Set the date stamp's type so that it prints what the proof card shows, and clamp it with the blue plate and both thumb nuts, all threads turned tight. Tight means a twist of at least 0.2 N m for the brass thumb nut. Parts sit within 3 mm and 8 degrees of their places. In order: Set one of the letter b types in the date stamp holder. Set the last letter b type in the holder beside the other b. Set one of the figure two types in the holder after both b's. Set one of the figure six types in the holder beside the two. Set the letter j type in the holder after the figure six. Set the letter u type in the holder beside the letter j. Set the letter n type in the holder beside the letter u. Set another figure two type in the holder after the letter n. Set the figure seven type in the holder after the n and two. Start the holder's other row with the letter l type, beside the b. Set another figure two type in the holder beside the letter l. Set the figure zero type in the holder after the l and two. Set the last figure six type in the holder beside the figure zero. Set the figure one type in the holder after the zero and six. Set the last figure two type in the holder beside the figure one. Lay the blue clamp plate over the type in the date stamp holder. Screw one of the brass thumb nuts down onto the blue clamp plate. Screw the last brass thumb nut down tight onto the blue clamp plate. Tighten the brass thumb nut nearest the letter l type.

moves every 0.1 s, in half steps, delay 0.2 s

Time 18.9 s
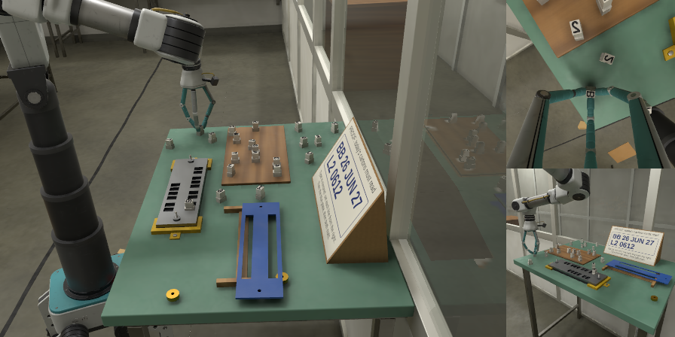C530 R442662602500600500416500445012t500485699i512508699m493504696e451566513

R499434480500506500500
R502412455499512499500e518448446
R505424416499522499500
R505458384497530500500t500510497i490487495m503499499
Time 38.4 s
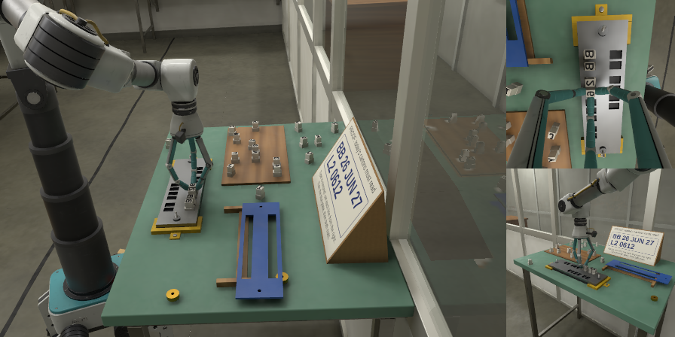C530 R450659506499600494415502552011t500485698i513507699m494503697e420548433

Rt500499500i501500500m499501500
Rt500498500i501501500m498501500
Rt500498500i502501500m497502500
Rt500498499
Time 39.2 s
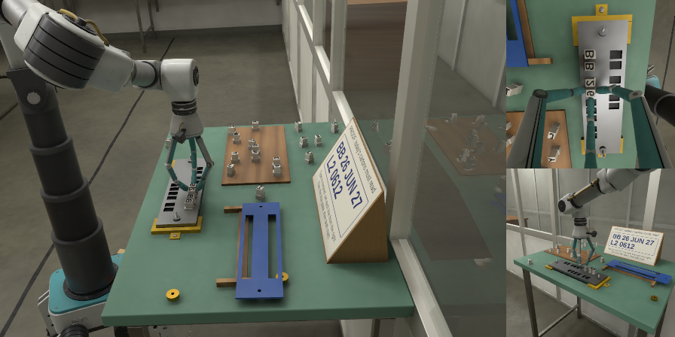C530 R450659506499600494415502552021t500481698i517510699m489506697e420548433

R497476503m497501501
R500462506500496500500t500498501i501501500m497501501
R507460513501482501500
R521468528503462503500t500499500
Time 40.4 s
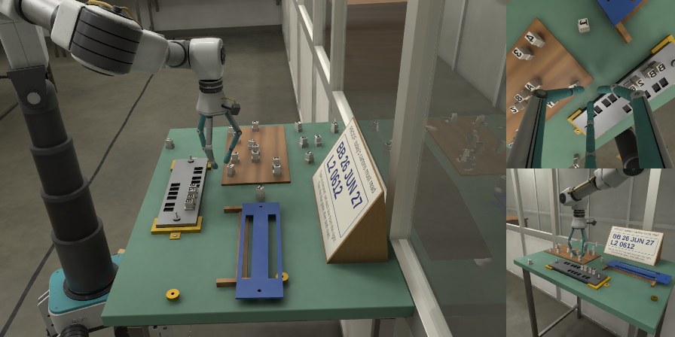C530 R467652525499600499408499461031t500478700i519511700m481510700e433547445

R510510515501474499500
R503504506
hold
hold
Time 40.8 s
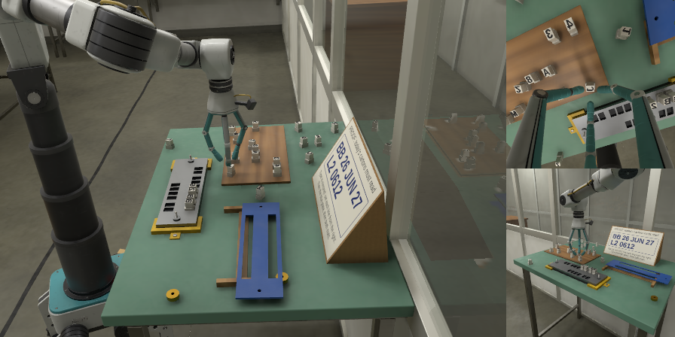C530 R471654530500600500422500438031t500478700i519511700m481510700e438549451

R497512500
R497528500500498500500
R497530500
R499522501t500503500i498498500m503499500
R499512501t500505500i496497500m505498500
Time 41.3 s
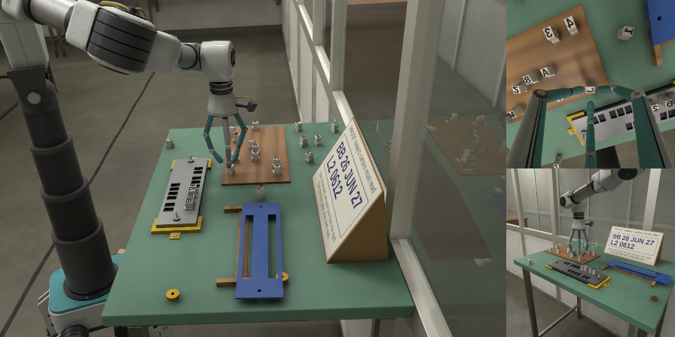C530 R472657530500600500423500436031t500478700i519511700m481510700e438550452

Rt500505500i496497500m505497500
Rt500505500i496498500m505497500
Rt500504499i496498499m504497499
Rt500509497i489494496m510494496
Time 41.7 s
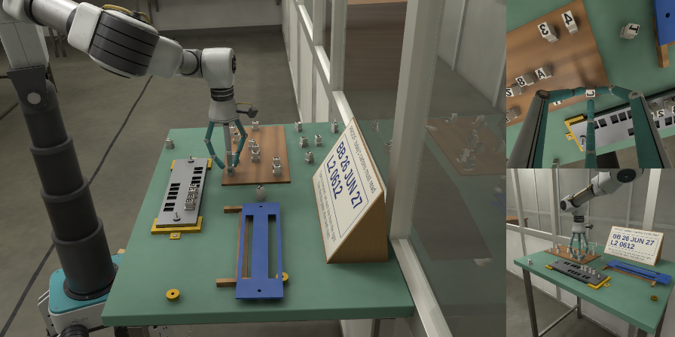C530 R472660530500600500423500436023t500482700i516509700m485509700e438551453

Rt500513495i483489493m515491493
Rt500513495i483487492m514492493
Rt500513495i484486492m511494495
R497486500t500508497i490489495m505498498
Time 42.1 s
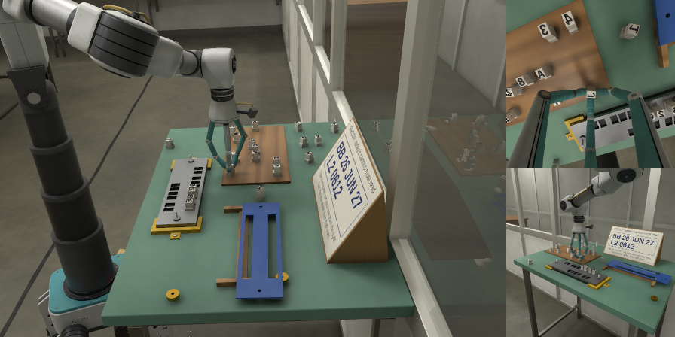C530 R472660530500600500423500436012t500486699i512509699m493504697e438551453

R494472500500504500500
R489448495500516500500i491488495
R476434485499532499500
R460442473499556499500e470472456
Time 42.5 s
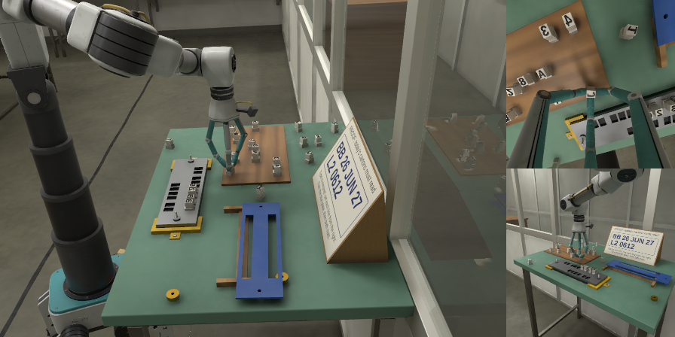C530 R472659530500600500423500436012t500486698i512509699m493504697e438551452

R444462461497578500500
R432482452497598500500
R426492447496608499500t500510497i488487494m507497498
R429498450496604499500t500512496i486486493m509496496
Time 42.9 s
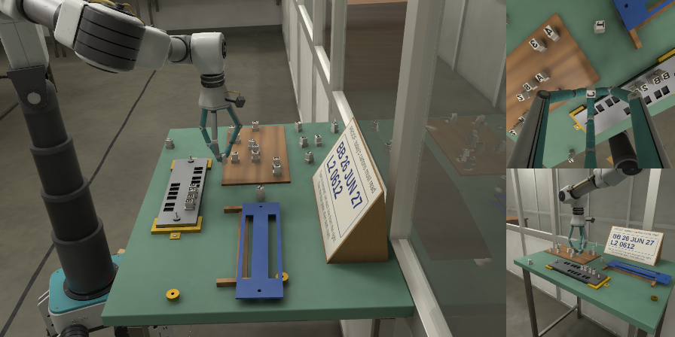C530 R466649526501600500407500462012t500486698i513508699m493504697e433546446

R438504455497592497500t500513496i485485493m511495496
R452508466497570497500m510496496
R467514477499550499500i485484492
R480524489499528501500
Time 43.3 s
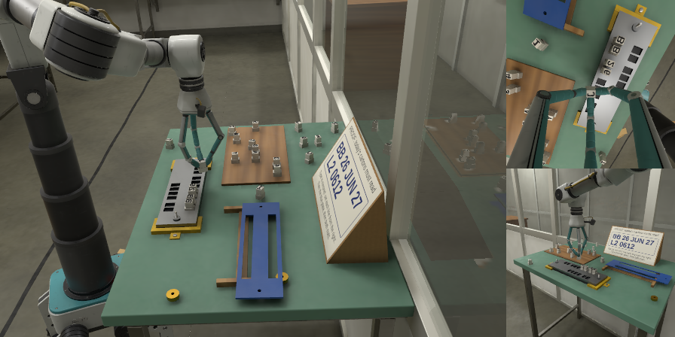C530 R455648517501600498401501517011t500486698i513508699m494503696e425546437

R490532496
R494526500
hold
hold
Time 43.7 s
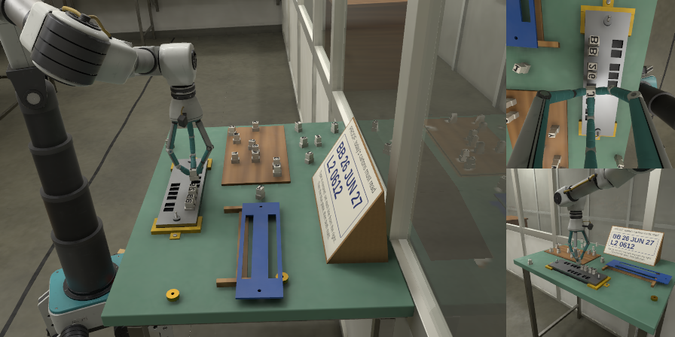C530 R450653513500600496411502545011t500486698i513507699m495503696e422548435

hold
R497500503
R499502504497504500500
R499506507493508502500i485484492m508496497
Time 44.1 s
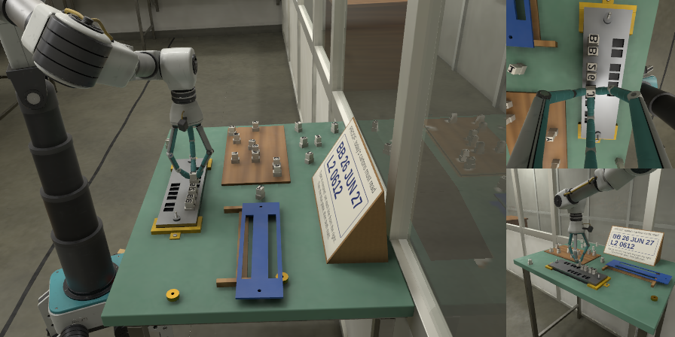C530 R450654513500600496411501545011t500486698i513507699m495503696e422548435

R499510507492512503500
R499512507
R499512501e507498507
R497512500
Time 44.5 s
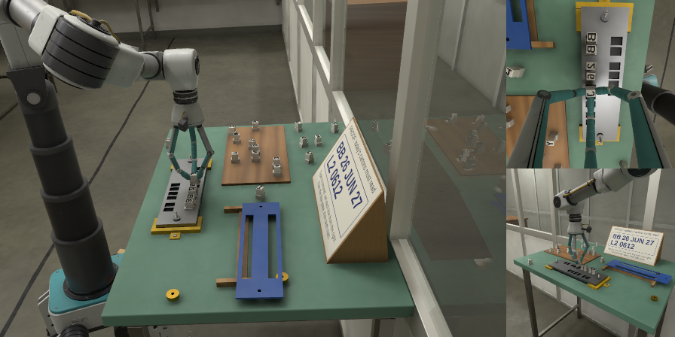C530 R450656513498600493413502549011t500486698i513507699m495503696e425550437

R497510500
R496510502
R499508501t501514495m507496497
hold
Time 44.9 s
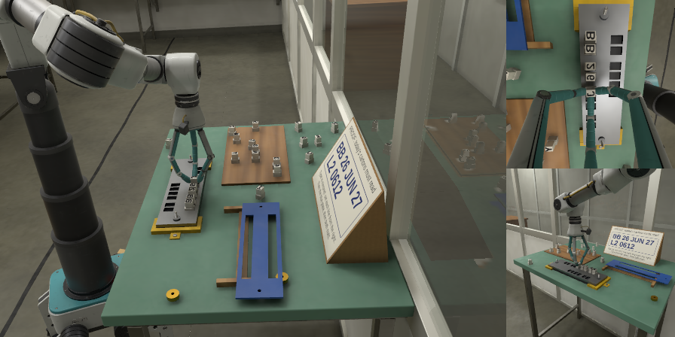C530 R450659513498600492413502550011t500486699i513507699m495503696e426550439

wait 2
Rt500508498i490490496m504498499
Rt500501500i498498500m501500500
Rt500499500i501500500m499500500
Rt500499500i501500500m499501500
Rt500498500i501500500m498501500
Rt500498500i502501500m497501500
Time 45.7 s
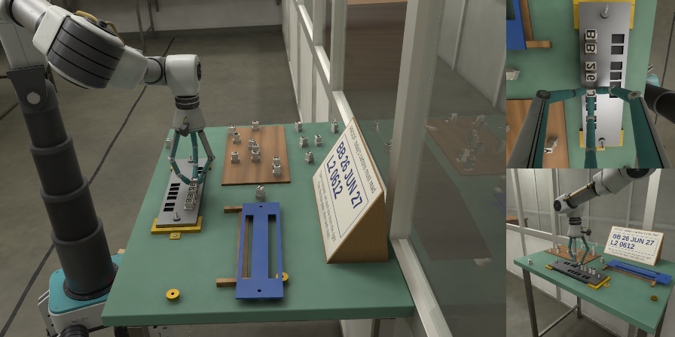C530 R450659513498600493413502550014t500484699i515509699m494504697e426550439

Rt500497500m497501500
Rt500499500i502501500
Rt500499500i501500500m495503501
Rt500499501m494504502
R496490502t500498501m494504502
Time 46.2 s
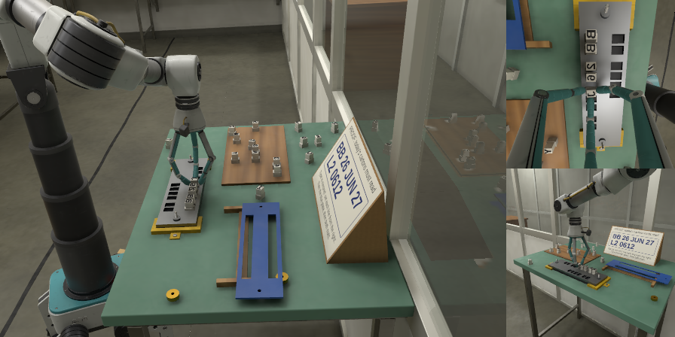C530 R450660513498600493413502550020t500481699i517510699m491505697e426551439

R496472502i500501500m496502501
R504458504500498500500t500498500i501501500m496502501
R522456512500494500500
R544466523501488501500
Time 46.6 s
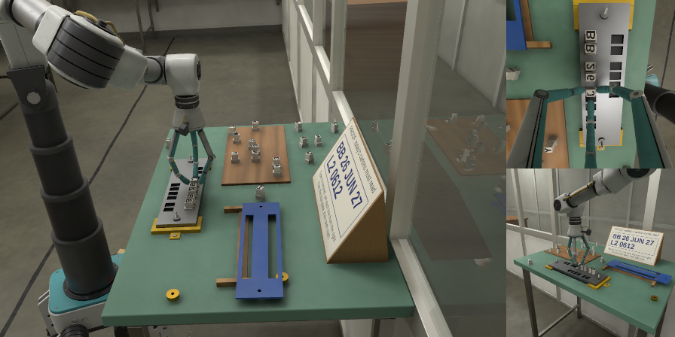C530 R450658513498600492413502550027t500480700i518510699m484510699e426550439

R576480536501478501500
R602488547504472501500
R620494556504466501500
R633496560506462500500e560502573
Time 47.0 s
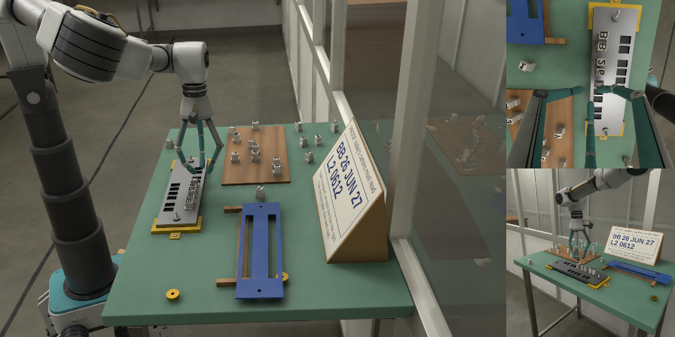C530 R455653516498600493411501546031t500478700i519511700m481511700e429548441

R636498563504460498500
R639496563504462498500
R639496563504462498500
R639496563504462498500
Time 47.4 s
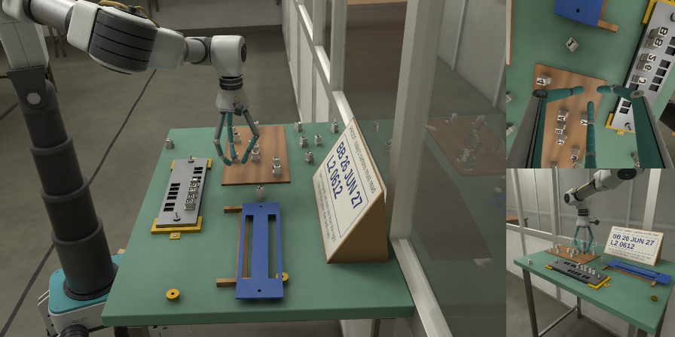C530 R480652527498600496403499523031t500478700i519511700m481511700e439549454

R639496563504460498500e548506615
R633496560504462496500e544508622
R620496556504466496500e534510621
R597506545504472496500e524516611
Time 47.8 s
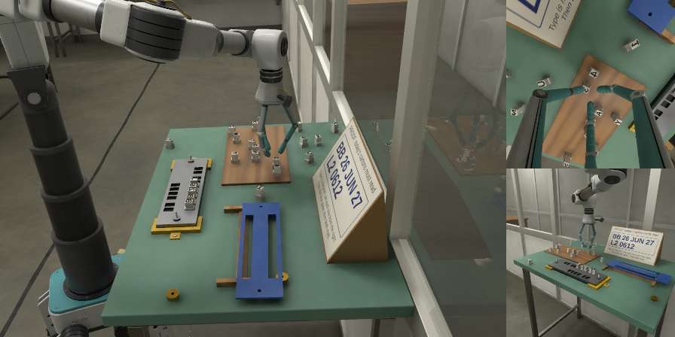C530 R502652537498600497400498503031t500478700i519511700m481511700e449551473

R572518532503478497500
R546526519501486496500
R521518509
hold
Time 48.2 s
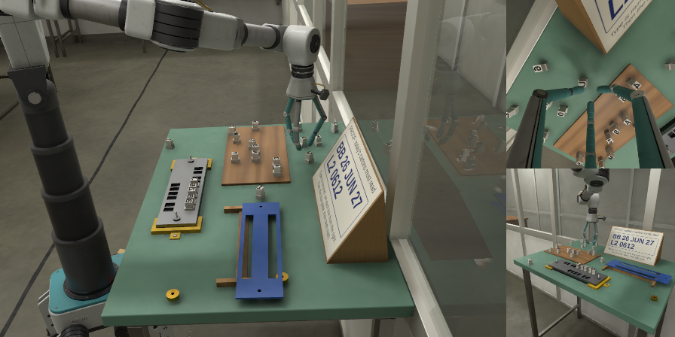C530 R524653546499600500402499482031t500478700i519511700m481511700e454553494

hold
hold
hold
R496498502
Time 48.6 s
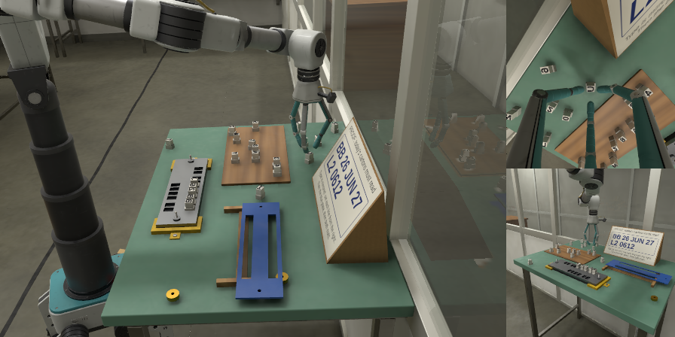C530 R528656548500600500402500478031t500478700i519511700m481511700e455555498

hold
hold
R494496500
hold
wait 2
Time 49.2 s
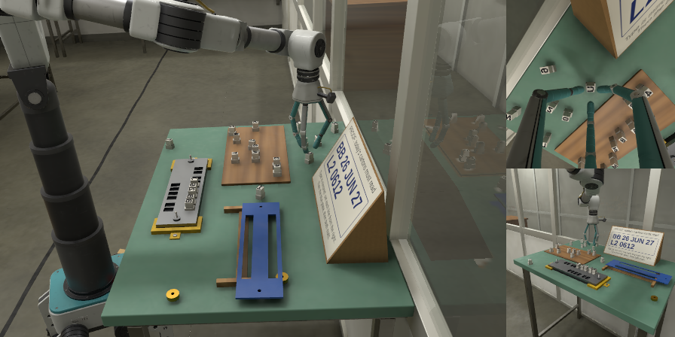C530 R528656548500600500402500478031t500478700i519511700m481511700e455555498

R497514503500498500500
R499528501
R499532501
R497522500t500503500i497499500m502499500
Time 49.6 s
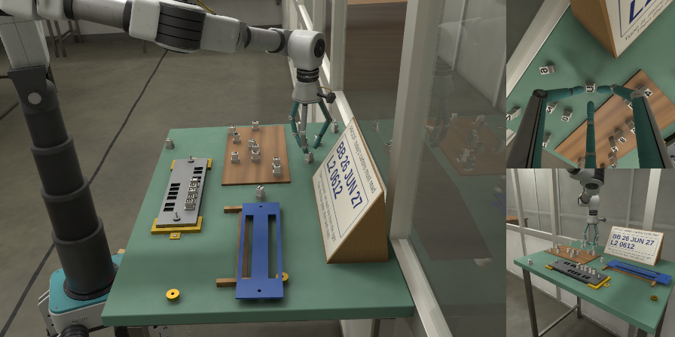C530 R528657548500600500402500478031t500478700i519511700m481511700e454555498

R496510502t500505500i496498500m504497500
R496504502t500505500i496497500m504497500
Rt500505500i496497500m504497500
Rt500503499i496498499m504498499
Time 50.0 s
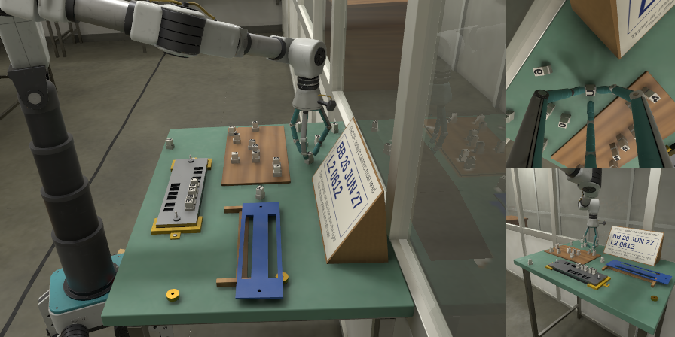C530 R528662548500600500403500477026t500481700i516510700m483510700e454558501

Rt500508497i490494496m510495496
Rt500513495i483489493m516491493
Rt500514495i483487492m515492494
Ri484486493m510494496
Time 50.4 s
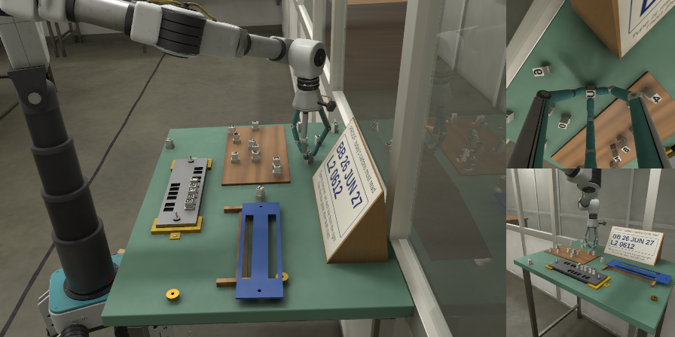C530 R528662548500600500403500477016t500485699i513509699m490506698e454558501

Rt500508498i490489496m504498499
hold
R496494499i491488495
Rt500509497
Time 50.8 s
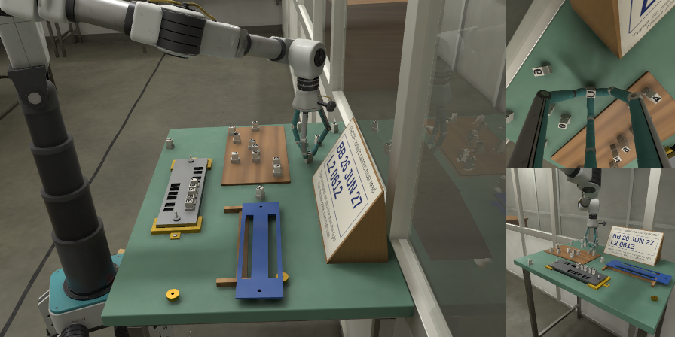C530 R528662548500600500403500477011t500486698i511509699m494503697e454558501

hold
hold
R497484503
R496470502i491488495m505499498
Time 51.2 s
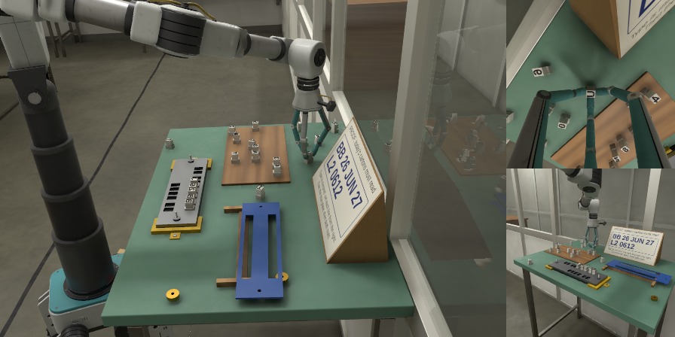C530 R528662548500600500403500477012t500486699i512508699m493504697e454558501

R497442500
R493424499
R479428494499504501500e502460460
R457450487499508501500
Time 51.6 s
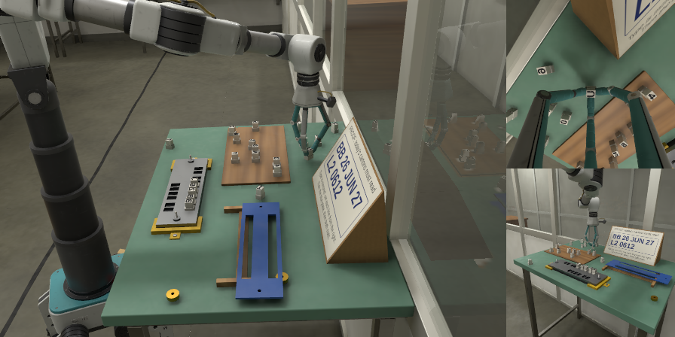C530 R528658548500600500403500477012t500486699i513508699m494504697e454556499

R427474475499516501500i490487495m503498499
R401488465499524501500
R377494455497530500500
R361496452497534500500t500510497i489487495e457490382
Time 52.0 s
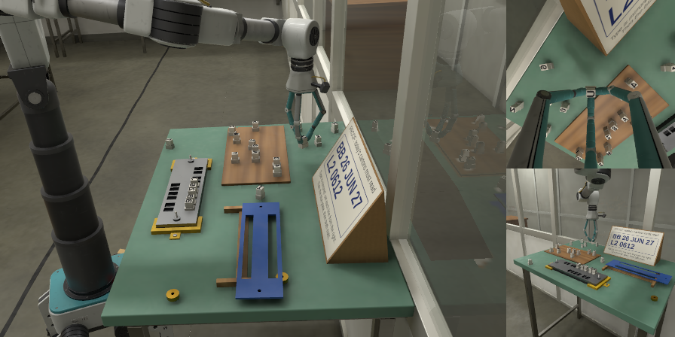C530 R522648546500600500402500482012t500486699i513508699m494504697e454550488

R354498450499536501500t500511496i487486493m506497497e453492390
R353498449499536501500t500513496i485484493m508495497e448492395
R353498449499536501500t500514495i485484492m508495496e445496404
R354498450499536501500e441496408
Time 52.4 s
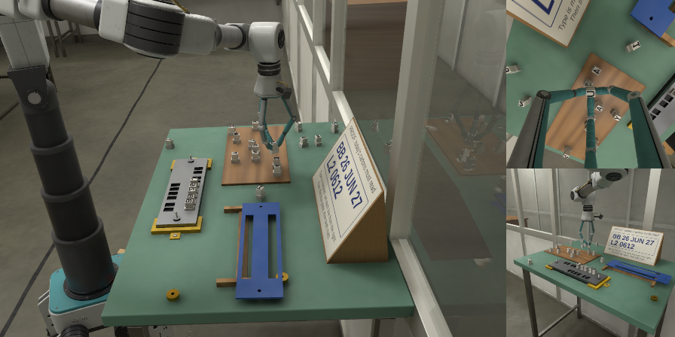C530 R503648538501600498400501498012t500486699i513508699m494504697e447548467

R354498450499538501500i484484492m507496497e438496414
R357498450499536501500e437496421
R367498454499534501500t500511497i488486494m503498499e439494428
R384500459499528501500t500512496i486485493m505497498
